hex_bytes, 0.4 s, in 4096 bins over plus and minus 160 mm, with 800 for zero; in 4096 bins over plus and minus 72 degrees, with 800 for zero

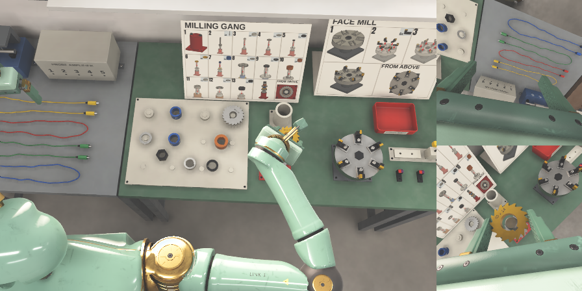R 177 1005 385, 37 78 51, 80 1 -60, 61. L -530 886 444, 0 100 0, -100 0 -5, 110. Base. Camera 1301, -1 94 34, 100 1 0

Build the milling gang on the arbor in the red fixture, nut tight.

7728078C37F77FE80B896800800800800800800000800800800
